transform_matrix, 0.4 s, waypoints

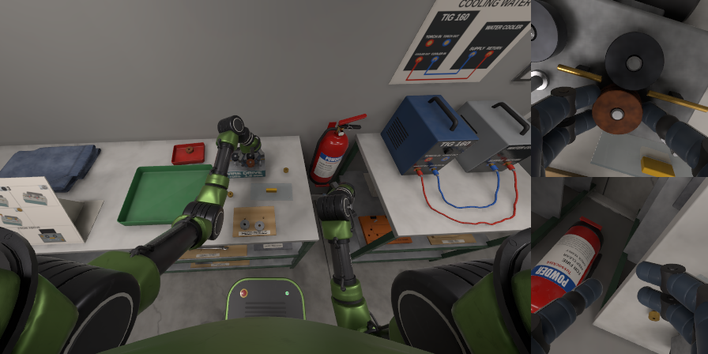R 461 -258 978, 45 -4 -89, -49 82 -29, 27, tips 0 -23 145, 12 22 147, -12 22 146. L 655 69 934, -2 5 -100, 24 -97 -5, 31, tips 0 24 145, 12 -23 146, -12 -24 146. Base. Head 0 57. Camera 104 0 1660, 54 0 -84, 0 -100 0
right matrix: -0.745 -0.490 0.453 0.461 -0.568 0.822 -0.045 -0.258 -0.350 -0.291 -0.890 0.978; gripper: 0.027; thumb: 0.000 -0.023 0.145; index: 0.012 0.022 0.147; middle: -0.012 0.022 0.146
left matrix: 0.971 0.238 -0.019 0.655 0.238 -0.970 0.052 0.069 -0.006 -0.055 -0.998 0.934; gripper: 0.031; thumb: 0.000 0.024 0.145; index: 0.012 -0.023 0.146; middle: -0.012 -0.024 0.146
base: 0.000 0.000 0.000
head: 0.001 0.996

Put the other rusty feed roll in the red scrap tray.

right matrix: -0.745 -0.490 0.453 0.461 -0.568 0.822 -0.045 -0.258 -0.350 -0.291 -0.890 0.979
left matrix: 0.971 0.237 -0.018 0.655 0.238 -0.970 0.052 0.069 -0.005 -0.054 -0.999 0.965; gripper: 0.015; thumb: 0.000 0.002 0.136; index: 0.012 -0.005 0.140; middle: -0.012 -0.006 0.141
head: -0.002 0.994
